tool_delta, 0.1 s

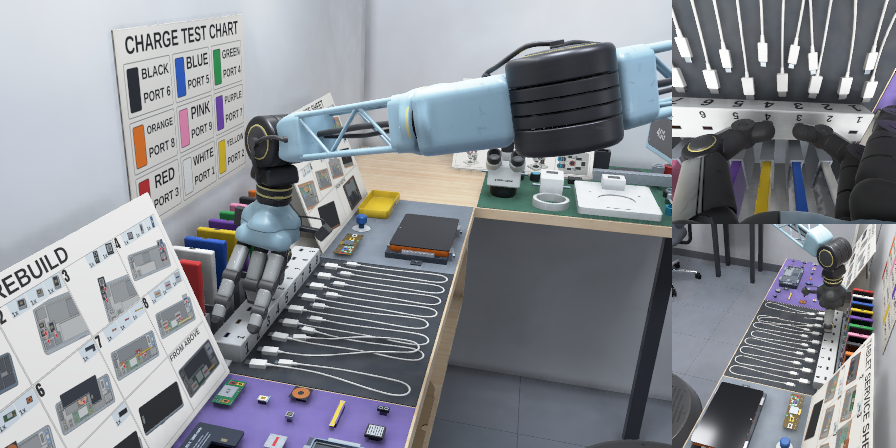R -119 520 1005, -11 99 0, -28 -3 -96, 21, tips 0 -23 158, 30 123 159, 0 21 160, -30 124 157. Base. Camera 574, 0 36 93, 100 -1 0

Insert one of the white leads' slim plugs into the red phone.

R502501505500500500499t500500500i500502498m500500500r500500500 B500500500
